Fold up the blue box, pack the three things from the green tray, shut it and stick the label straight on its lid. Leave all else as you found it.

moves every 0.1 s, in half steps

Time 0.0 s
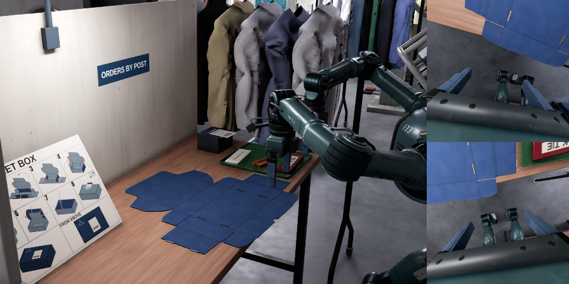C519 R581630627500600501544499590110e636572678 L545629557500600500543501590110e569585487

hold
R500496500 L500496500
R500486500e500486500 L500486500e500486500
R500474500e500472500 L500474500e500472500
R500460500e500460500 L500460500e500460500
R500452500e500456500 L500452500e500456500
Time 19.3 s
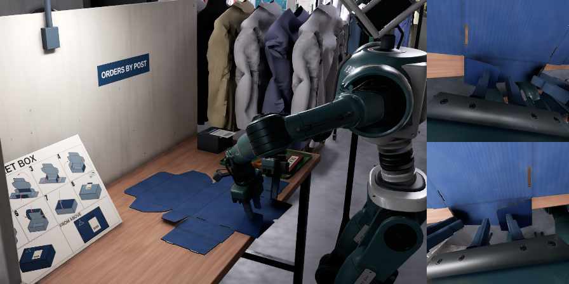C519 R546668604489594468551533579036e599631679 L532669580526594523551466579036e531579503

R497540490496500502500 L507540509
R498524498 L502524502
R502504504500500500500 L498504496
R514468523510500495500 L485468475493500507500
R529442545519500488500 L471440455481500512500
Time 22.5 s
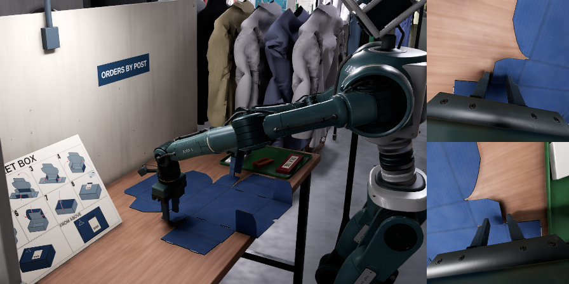C519 R519672663486599493554514583036e596616696 L468672580501599516554486583036e523586531

R496532496 L502532504
R495514490 L505514508
R493506491 L507506509
R491500489 L507502511
R491496487 L507498513
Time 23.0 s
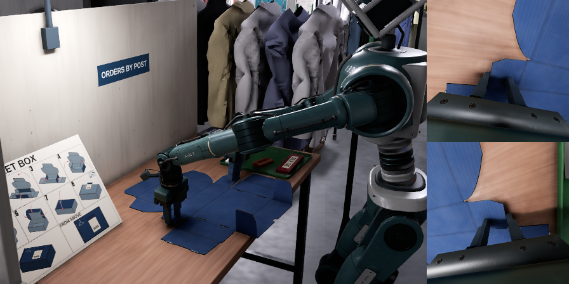C519 R518674660486599493554513583037e595618694 L469675582500599516553487584036e524588533

R490478485 L510478515
R486458477 L517458524
R478446464 L524448536
R471446453 L531450545e494464497
R466456443 L538462555e493470509
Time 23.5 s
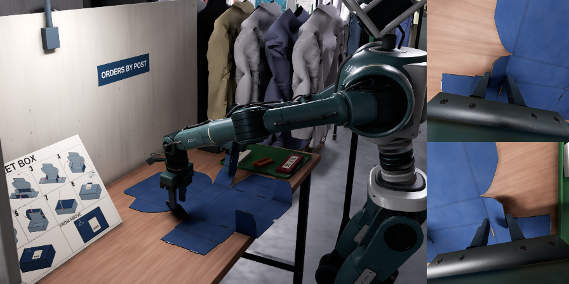C519 R514663654486599493554513583037e590615691 L474664589499599516553487584036e523582531

R464468445498500502500 L536470555504502498500e495480511
R462478443493500507500 L538478557507502493500e497494514
R462490441487500509500 L538488559513500491500e501504510
R464506443481500512500 L536502557519500488500e503516508
R466522445477500514500 L533520553523500486500e503530512
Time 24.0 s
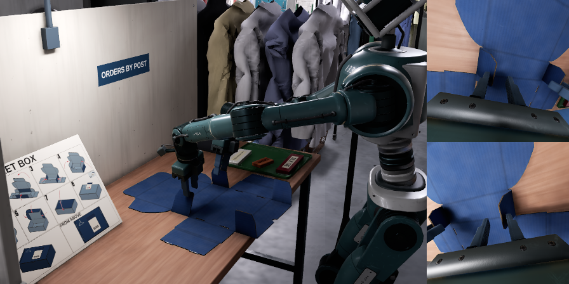C519 R504661639479596483552525581036e582615683 L483662603506596526552475581036e522580534

R473540454481500512500 L528538543519500488500
R479552466489500509500 L521552534511500493500
R488552481494500505500 L512550519506500495500
R495544492 L505542510
R498524498 L500524502
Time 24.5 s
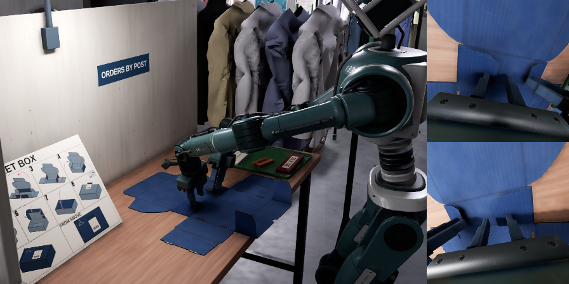C519 R500672633475594476551534579036e583620677 L487673610511594533551466579036e524590538

R502504504502500500500 L498504496498500502500
R514472521508500495500e498484522 L485470475491500507500
R526444544517500488500 L471442453481500512500
R536444561525500485500 L458448438474500517500
R539470568528500483500 L461476430472500517500
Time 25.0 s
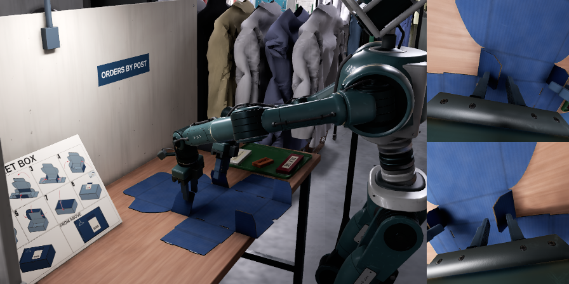C519 R506663642482598488553520583036e583616682 L481664600502598520553482583036e522582535

R515494569526500483500 L493498428475500513500e497464472
R482504564523500486500 L534504438483500508534
R448504559517500490500 L569506463493500509500
R431502553514500495464 L585506489504500516500
R449500533508500497500 L592508517511498525500
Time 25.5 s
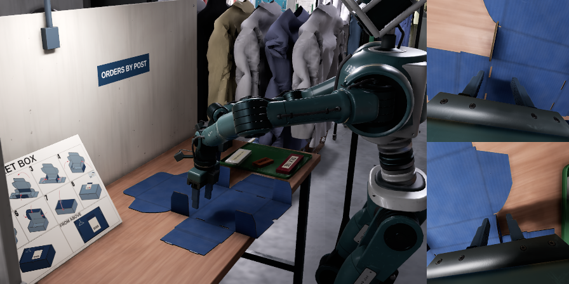C519 R497664657491600505554501584032e575608679 L493665590490599512554495584063e523575524

L596512533515498531500
L597512541517500532500
R502502498 L595512541518500534500
R502502498 L591512541518498534500
L587512542519498534500
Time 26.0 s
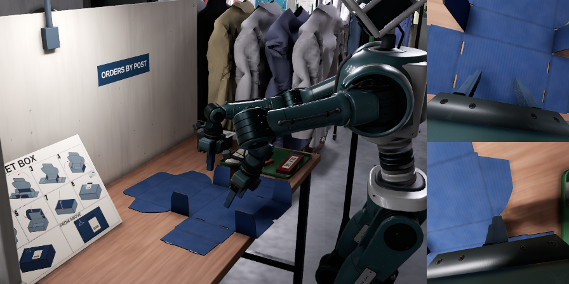C519 R497664658491599505554500584000e573606677 L518668600461589526554499584070e524580522

L570518537517498530500e509574531
L551528529515498525500e511568533
L526540520512498519500e513558527
L511548513509500513500e514548517
L503532506
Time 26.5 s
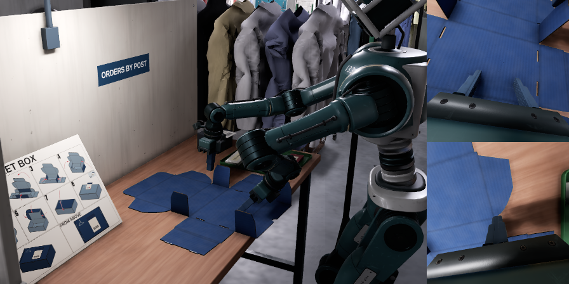C519 R497664658491599505554500584000e573607677 L527676606445576534553501585070e527597529

L502518502
hold
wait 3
R498500502
R496500502
hold
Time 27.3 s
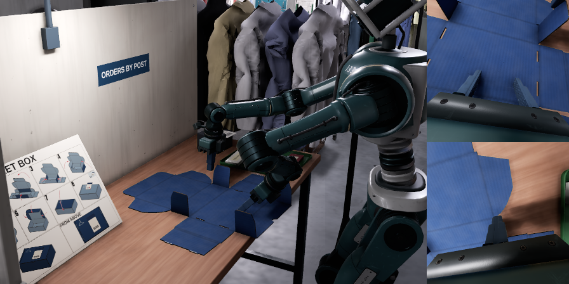C519 R497664658491599505554500584000e573607677 L527676606444575534553501585070e527597530

hold
hold
R506504495 L502524502
R517502486502500502500 L502528502
R538478474505500508500 L502530502
R557454464507500513500e537514549
